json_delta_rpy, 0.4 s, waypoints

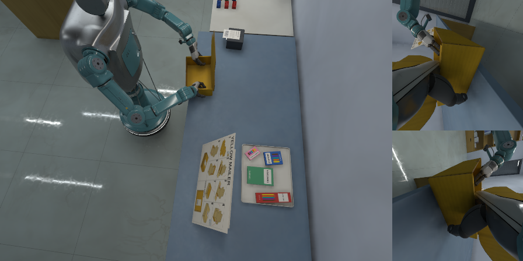R 571 -96 808, 61 9 -79, -14 99 0, 28, tips 15 25 124, 21 68 125, 4 68 125. L 535 147 808, 61 9 -79, -15 99 0, 24, tips 15 -28 124, 21 -66 125, 4 -67 125. Base. Camera 646 -769 1920, -7 35 -93, 99 13 -3

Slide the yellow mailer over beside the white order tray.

{"right": {"position": {"x": -1.0, "y": 0.1, "z": 0.3}, "grip": 0.22, "thumb": {"thumb_x": 0.0, "thumb_y": 5.0, "thumb_z": 0.0}, "index": {"index_x": 0.0, "index_y": -5.0, "index_z": 0.0}, "middle": {"middle_x": 0.0, "middle_y": -4.0, "middle_z": 0.0}}, "left": {"position": {"x": -0.9, "y": -0.2, "z": 0.1}, "grip": 0.17, "thumb": {"thumb_x": 0.0, "thumb_y": -5.0, "thumb_z": 0.0}, "index": {"index_x": 0.0, "index_y": 5.0, "index_z": 0.0}, "middle": {"middle_x": 0.0, "middle_y": 5.0, "middle_z": 0.0}}}
